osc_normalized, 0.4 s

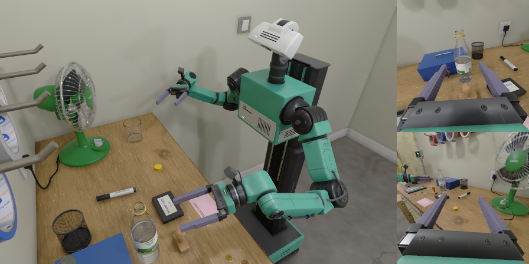R 413 -247 194, 79 61 -7, 60 -79 -12, 80. L 596 266 147, 96 -23 -18, -24 -97 -2, 80. Camera 759 661 701, -40 -72 -57, -88 48 0

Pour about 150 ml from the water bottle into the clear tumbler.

[0.001, -0.003, -0.001, 0.000, 0.000, 0.000, -1.00, 0.110, -0.044, -0.089, -0.019, 0.026, 0.073, -1.00]
